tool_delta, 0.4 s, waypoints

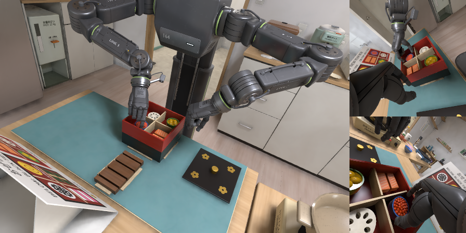R -42 445 556, 0 99 -10, 12 -10 -99, 35, tips 13 7 105, 13 71 106, 5 37 62, -8 34 55, -18 33 50. L 129 396 499, 0 100 0, 99 0 -16, 6, tips 12 -26 105, 13 -53 105, 5 -36 63, -9 -34 55, -18 -33 50. Base. Camera 1281, 10 59 80, 99 -17 0

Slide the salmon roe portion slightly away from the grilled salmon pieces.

R500499514500500500499t500501500i500500500m500500500r500500500l500500500 L500500500500500500499t500501500i499500501m500500500r500500500l500500500 B500500500
